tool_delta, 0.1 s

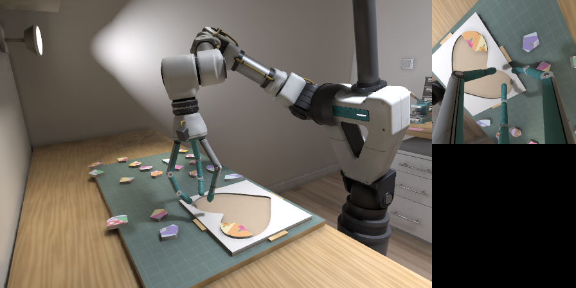R -48 301 579, 11 99 -7, -84 13 53, 42, tips 0 -27 200, 24 14 199, -24 14 200. Base. Camera 1169, -1 28 96, 100 3 0

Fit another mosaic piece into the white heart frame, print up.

R477571490497499494499t500500500i500500500m500500500
